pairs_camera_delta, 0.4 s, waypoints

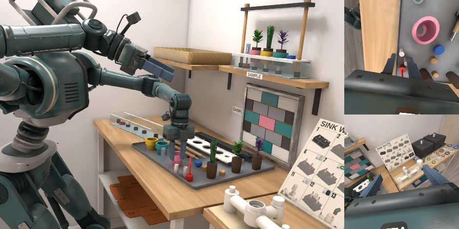R -9 -103 815, 89 44 10, -1 24 -97, 110. L 19 157 1226, -6 97 23, 90 -4 43, 32. Base. Camera 517, 5 -97 -24

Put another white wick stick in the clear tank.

R: position x=+0 y=+0 z=+1 | L: position x=-2 y=+34 z=+10
